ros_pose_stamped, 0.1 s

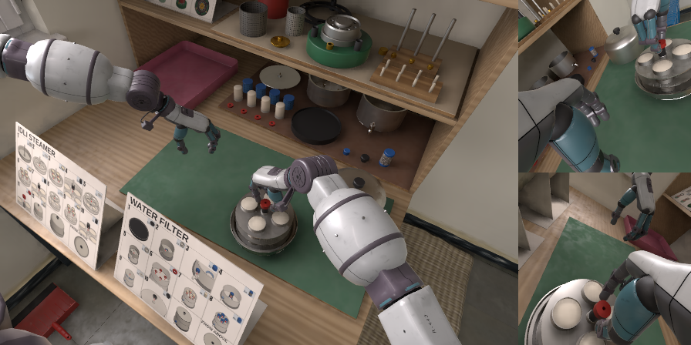R 647 -46 164, 0 0 -100, 21 98 0, 19, tips 17 31 153, 29 84 154, 9 56 86. L 674 244 187, 0 0 -100, -73 68 0, 63, tips 21 -16 153, 34 -100 155, 9 -100 155. Base. Camera 201 -303 926, 53 34 -77, 58 -82 3
right_pose: {position: {x: 0.6467, y: -0.0460, z: 0.1636}, orientation: {x: -0.103, y: -0.995, z: -0.002, w: 0.001}}
right_gripper: {position: 0.0186}
right_thumb: {thumb_x: 0.0169, thumb_y: 0.0308, thumb_z: 0.1526}
right_index: {index_x: 0.0288, index_y: 0.0836, index_z: 0.1545}
right_middle: {middle_x: 0.0088, middle_y: 0.0559, middle_z: 0.0862}
left_pose: {position: {x: 0.6739, y: 0.2443, z: 0.1875}, orientation: {x: -0.400, y: 0.917, z: 0.001, w: 0.003}}
left_gripper: {position: 0.0632}
left_thumb: {thumb_x: 0.0213, thumb_y: -0.0161, thumb_z: 0.1534}
left_index: {index_x: 0.0337, index_y: -0.0997, index_z: 0.1552}
left_middle: {middle_x: 0.0094, middle_y: -0.0996, middle_z: 0.1549}
base: {forward: 0.0000, left: 0.0000, turn_left: 0.000}

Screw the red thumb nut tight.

right_pose: {position: {x: 0.6470, y: -0.0459, z: 0.1635}, orientation: {x: -0.103, y: -0.995, z: -0.002, w: 0.001}}
right_gripper: {position: 0.0062}
right_thumb: {thumb_x: 0.0009, thumb_y: 0.0408, thumb_z: 0.1526}
right_index: {index_x: 0.0438, index_y: 0.0746, index_z: 0.1545}
right_middle: {middle_x: 0.0088, middle_y: 0.0559, middle_z: 0.0855}
left_pose: {position: {x: 0.6741, y: 0.2443, z: 0.1873}, orientation: {x: -0.400, y: 0.917, z: 0.001, w: 0.003}}
left_gripper: {position: 0.0636}
left_thumb: {thumb_x: 0.0215, thumb_y: -0.0162, thumb_z: 0.1534}
left_index: {index_x: 0.0336, index_y: -0.0999, index_z: 0.1552}
left_middle: {middle_x: 0.0093, middle_y: -0.0990, middle_z: 0.1549}
base: {forward: 0.0002, left: 0.0001, turn_left: 0.000}
